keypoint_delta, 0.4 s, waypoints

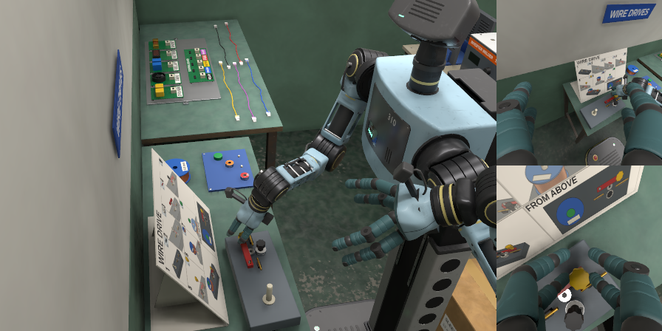R -15 965 915, -38 91 15, 37 0 93, 21, tips 18 -19 131, 19 19 131, -19 19 132, -19 -20 132. L 174 546 545, -81 51 30, 29 -10 95, 112, tips 19 66 131, 19 -66 131, -19 -66 131, -19 66 131. Base. Camera 1056, 1 62 78, 100 -1 0

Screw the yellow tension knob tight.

R501500499493499485505499516t500492500i500509500m500499497r500501497 L500500500500500500500500500 B500500500
